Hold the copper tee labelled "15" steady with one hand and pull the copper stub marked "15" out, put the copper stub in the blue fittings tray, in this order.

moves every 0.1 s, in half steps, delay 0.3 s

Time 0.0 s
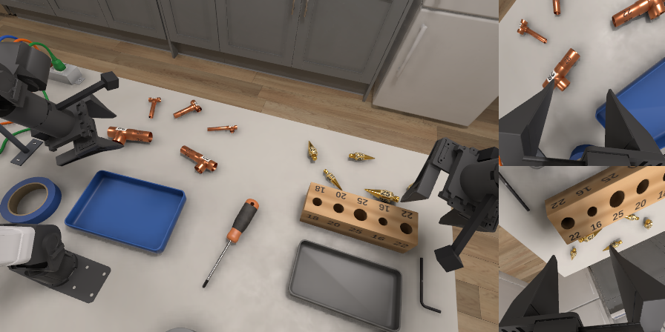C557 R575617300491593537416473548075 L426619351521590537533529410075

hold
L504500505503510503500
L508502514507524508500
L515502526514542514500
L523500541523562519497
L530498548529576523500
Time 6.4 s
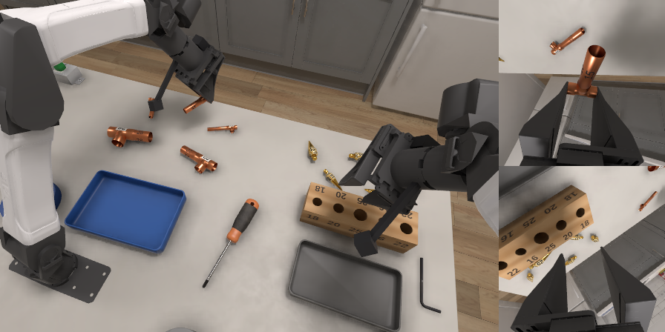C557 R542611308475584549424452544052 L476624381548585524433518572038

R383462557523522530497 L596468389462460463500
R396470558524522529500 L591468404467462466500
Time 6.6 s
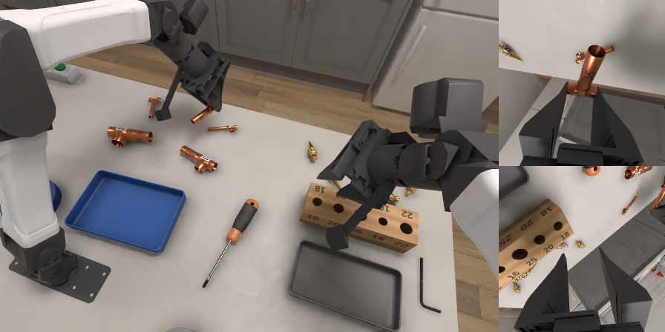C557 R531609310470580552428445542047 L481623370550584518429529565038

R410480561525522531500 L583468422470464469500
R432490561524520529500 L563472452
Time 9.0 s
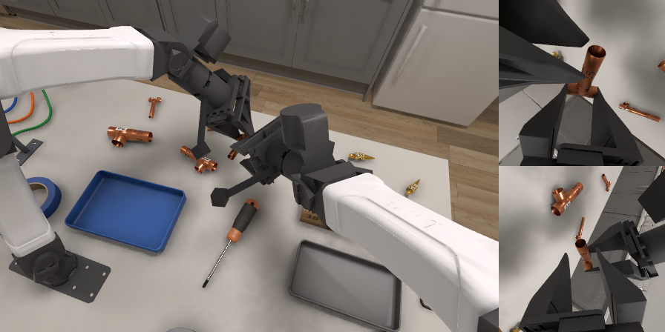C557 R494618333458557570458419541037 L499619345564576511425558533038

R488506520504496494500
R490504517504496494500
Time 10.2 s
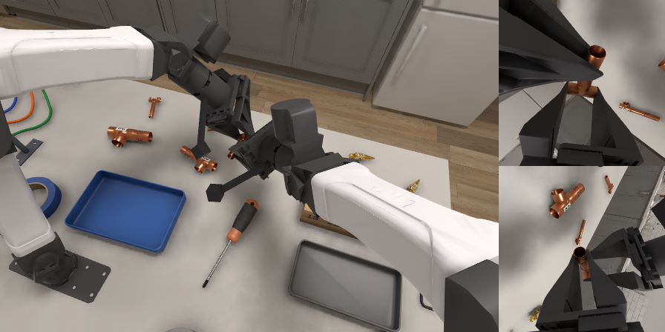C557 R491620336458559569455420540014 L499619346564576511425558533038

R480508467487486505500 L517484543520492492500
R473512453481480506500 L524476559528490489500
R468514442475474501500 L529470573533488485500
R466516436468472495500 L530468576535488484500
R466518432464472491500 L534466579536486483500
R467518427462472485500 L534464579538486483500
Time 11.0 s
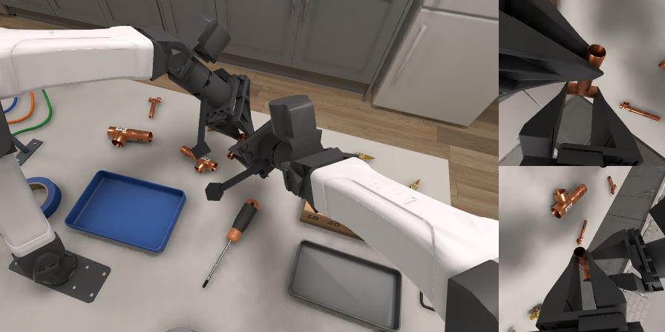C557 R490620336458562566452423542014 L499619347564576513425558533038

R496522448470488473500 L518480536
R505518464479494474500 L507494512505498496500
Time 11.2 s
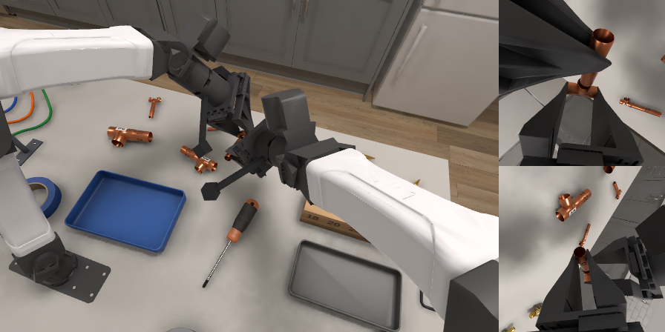C557 R488620333457567560447427543014 L500618351565574519425557534038

R510516477488500475500 L500502496498500501500
R513514484 L499504492496502501500
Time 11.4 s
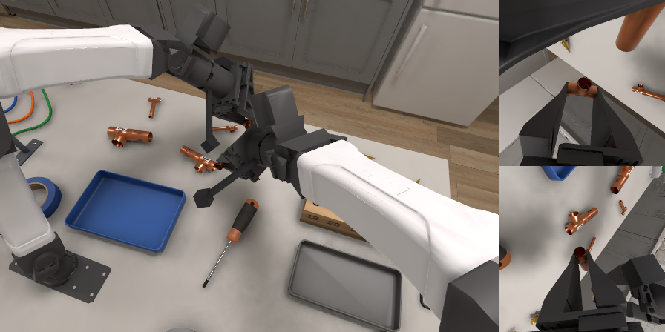C557 R485620329456573552442432545014 L503615355568569526427557537038

hold
hold
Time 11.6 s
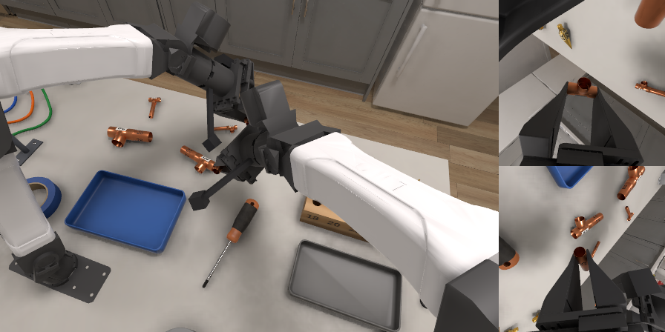C557 R484620327458577548438437547014 L503615355568568527427558538038

R508506499 L498504494
R501504497 L495504498
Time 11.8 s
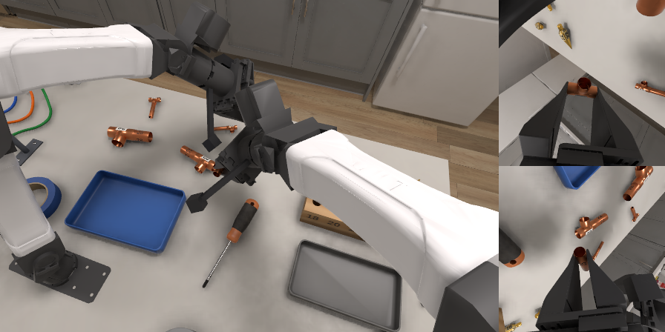C557 R485621325462579547436440548014 L503615355568568527427558538038

R478504489500494496500 L478508511500506506500
R452504476502488493500 L457516528504512511500
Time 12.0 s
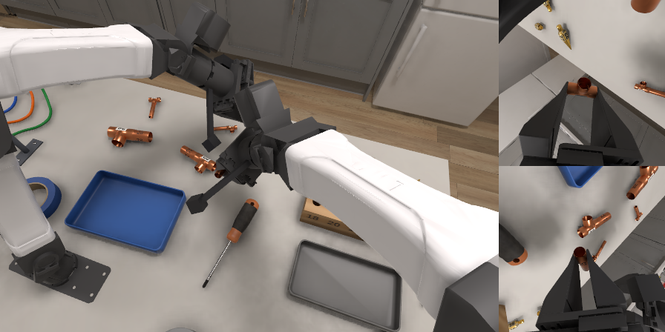C557 R485621325463580547435442549014 L503615355568569526427557538038

R421504463503480492500 L431524549512518519500
R400504454503474490500 L408532562517526526500
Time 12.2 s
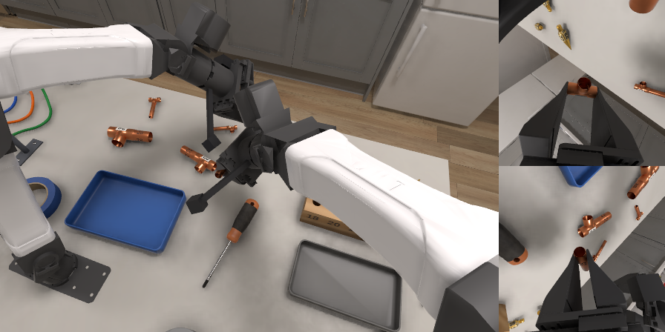C557 R485621325464580547435442549014 L503615355568569526427558537038

R388504450504470490500 L394536568518532529500
R381506448504470490500 L387538573520536533500
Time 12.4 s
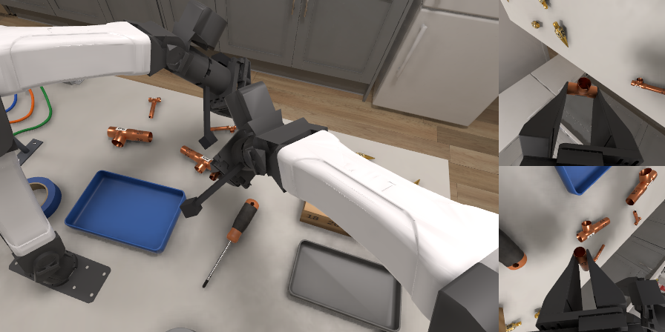C557 R481622323463581546432442546014 L500615358567570527426556538038

R381506448504468488500 L386540571520538535500
R383508450504468488500 L386538571520540535500
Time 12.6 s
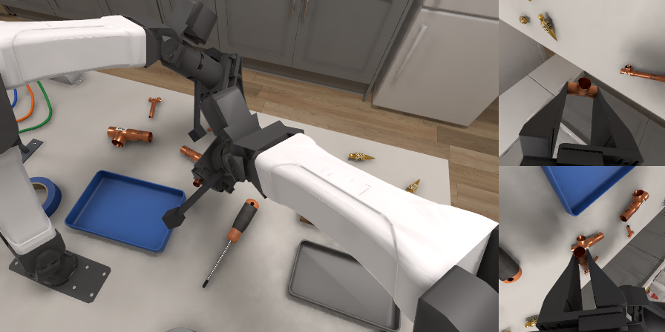C557 R473621320460581544428443540014 L494617364564572528425550543038

R390514456504468488500 L384540572520542535500
R405524460503468486500 L384540572520542535500
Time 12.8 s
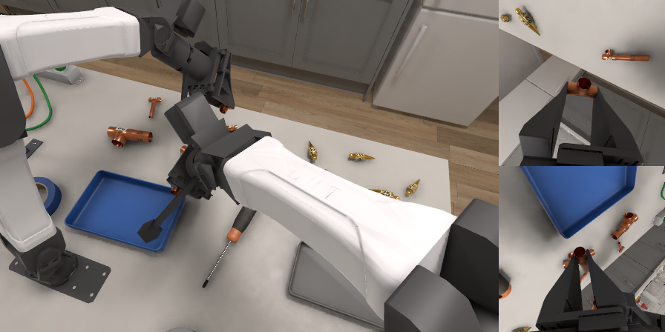C557 R463621316458581542424443532014 L486619371560575528424543549038

R429542472505468485500 L393544566520542535500
R453556484505468485500 L407550558520540535500
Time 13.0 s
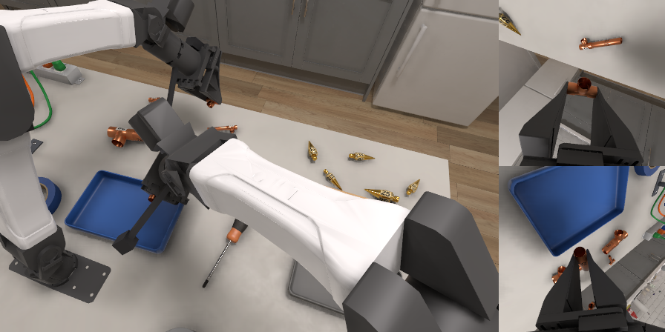C557 R452621312456581539421444525014 L478622378556578528425534557038

R474564495506470487500 L435558547520538535500
R486558501504472490500 L461562537520536533500
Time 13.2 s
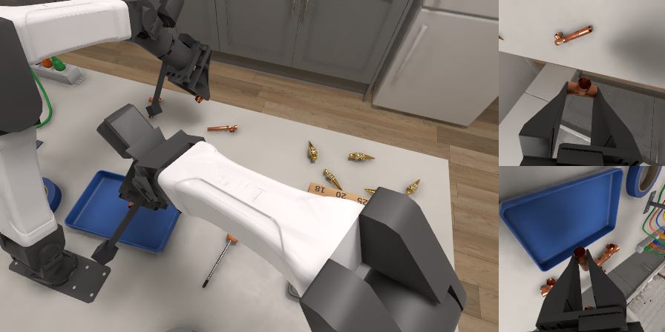C557 R444622309454581536418446518014 L470624384552580528427525564038

R489538504505478496500 L483562528519532531500
L495556526519526527500
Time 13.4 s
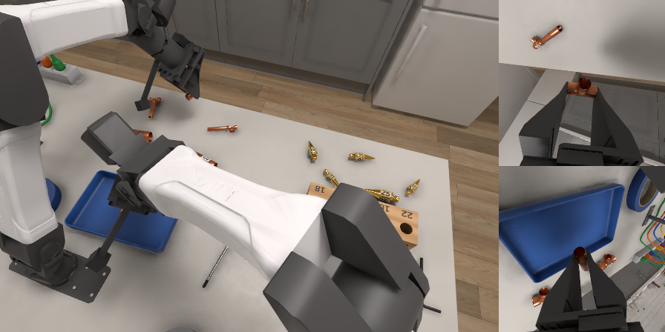C557 R440627308455583533415448512014 L463628389549583528431517570038

L501538523518520519500
R491498504503494503500
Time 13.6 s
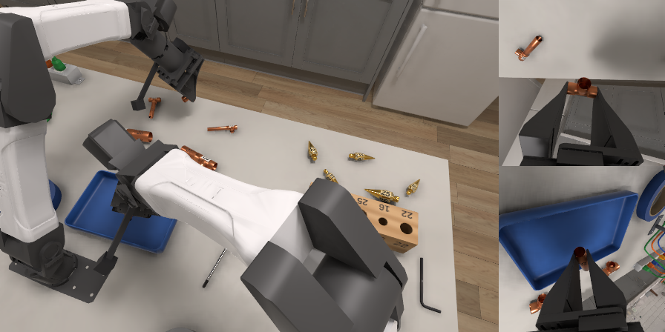C557 R440632308456584531413452507014 L461633391545585527436510576038

hold
hold
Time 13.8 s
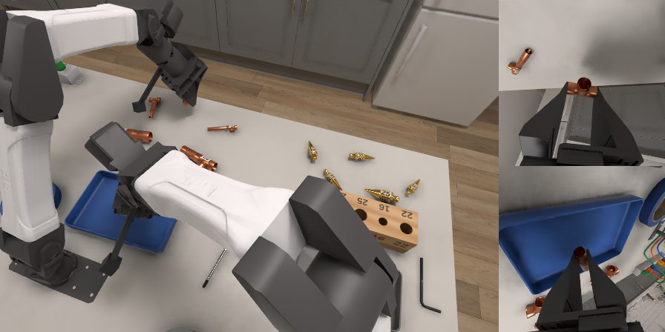C557 R440633308456584530412452504014 L461637392541587527440504580038

R501512502 L503512512
R508526503 L505522513503502503500
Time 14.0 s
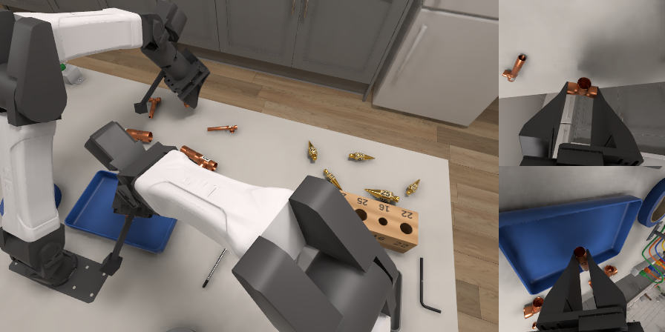C557 R440633308455584530412452503014 L461638393540587528443500582038

R512542504501496504500 L508530514503502503500
R510548504 L508532516505502502500
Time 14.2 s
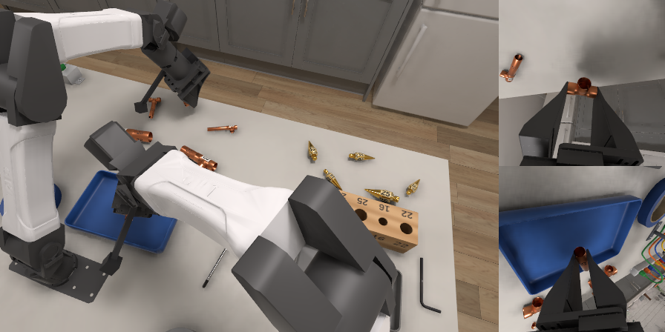C557 R439633308455584530412452502014 L461638393540587529443498582038

R502540506 L509526518
R494528507 L507522517507502502500
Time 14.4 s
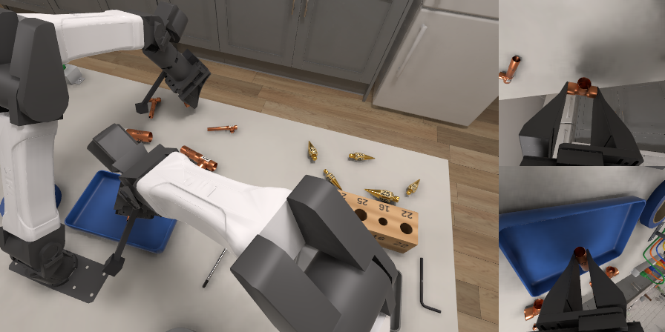C557 R441635308456585530412453503014 L461640393539587529443498582038

R490516508
R488506507
